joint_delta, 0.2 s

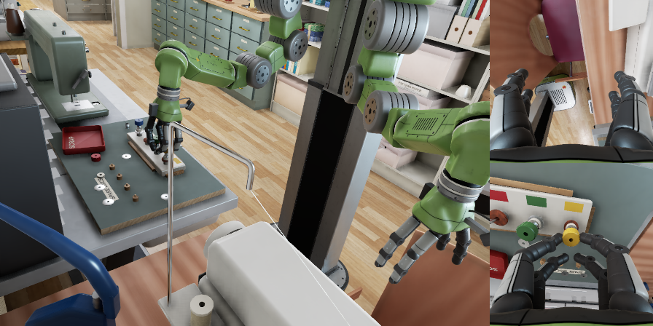R joints -5 -30 83 56 135 127 42, 486 -159 100, 14 1 -99, -14 99 -1, 22, tips 19 -19 147, 18 19 146, -18 11 145, -18 -12 145. L joints 53 -17 94 38 115 154 -134, 332 526 181, 0 0 -100, 96 -28 0, 126, tips 18 74 147, 18 -74 147, -18 -74 147, -18 74 147. Torso joints 673. Base. Camera 904 660 625, -58 -63 -52, -78 61 12

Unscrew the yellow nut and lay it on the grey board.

R512504502497523522219485t500503499i500497499m500503500r500497500 L500501506495497503497500 T497 B500500500
